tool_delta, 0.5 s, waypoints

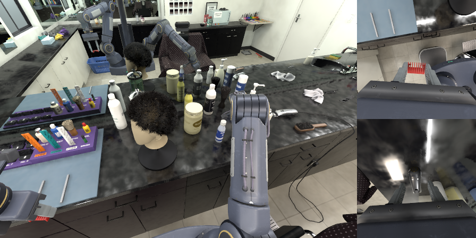R 373 618 625, 39 91 12, -30 0 96, 56. L -343 420 118, -1 99 17, 100 0 3, 43. Base. Camera 683, 0 67 74, 100 0 0

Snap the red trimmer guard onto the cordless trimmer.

R504498547501499501500 L500500500500500500495 B500500500
